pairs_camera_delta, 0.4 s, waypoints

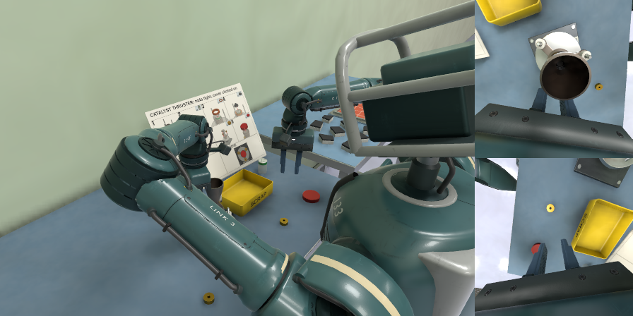R 152 31 981, -1 87 50, -99 -9 14, 28. L -102 115 857, -1 86 50, 36 47 -81, 22. Base. Camera 672, 0 -86 -50

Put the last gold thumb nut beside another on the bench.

L: position x=+0 y=-4 z=-2 rotation rx=+0.0 ry=-6.7 rz=-3.9 grip=-10 | base forward=+0 left=+0 turn_left=+0.0
